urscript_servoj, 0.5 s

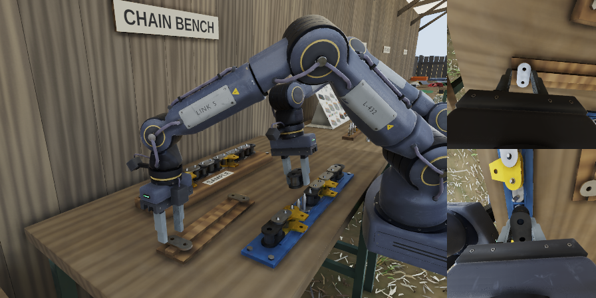R joints -38 64 31 73 -29 75 -16, 321 213 94, -19 -1 -98, 98 2 -19, 36. L joints 38 37 5 70 -23 62 -21, 471 537 48, 0 0 -100, 8 -100 0, 40. Torso joints 507. Base. Camera 33 902 397, 59 -76 -28, -79 -61 -2
servoj([-0.6574, 1.1159, 0.5354, 1.2755, -0.5133, 1.3026, -0.2874]) # right
rq_move(172) # right
servoj([0.6717, 0.6503, 0.0950, 1.2290, -0.3935, 1.0888, -0.3718]) # left
rq_move(161) # left
set_torso([0.507])
set_base([0.000, 0.000, 0.0000])

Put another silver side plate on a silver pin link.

servoj([-0.7084, 1.1698, 0.5324, 1.2332, -0.4953, 1.2904, -0.2360]) # right
rq_move(255) # right
servoj([0.6708, 0.6498, 0.0948, 1.2313, -0.3937, 1.0874, -0.3706]) # left
